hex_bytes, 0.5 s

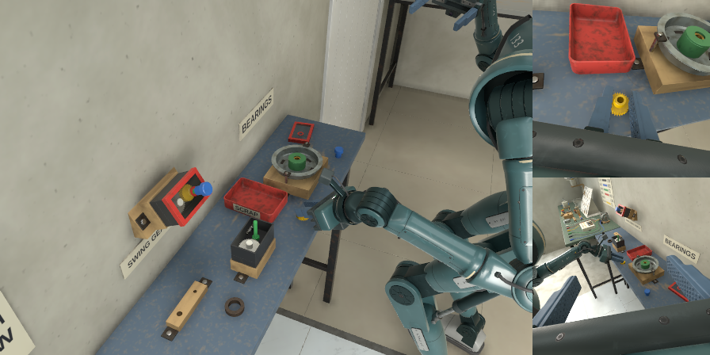R 401 385 1068, -71 25 -65, -69 -8 72, 110. L 85 702 740, -58 57 58, 71 0 71, 21. Camera 1530, 0 64 77, 100 0 0

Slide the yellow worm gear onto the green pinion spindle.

8008008008008008000008748007B1800800800FEF
